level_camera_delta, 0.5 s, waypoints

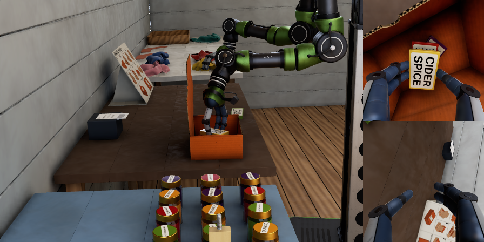R 108 391 2191, -68 59 -44, -50 -81 -33, 42, tips 0 -30 145, 12 29 147, -12 29 147. L 87 486 1591, -5 100 0, -55 -3 -83, 49, tips 0 32 145, 12 -34 147, -12 -34 146. Base. Camera 1326, -1 27 96, 100 5 0

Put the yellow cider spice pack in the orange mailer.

R500500500t500501500i500500500m500500500 L501509500500500500485t500485497i500513498m500512498 B500500500
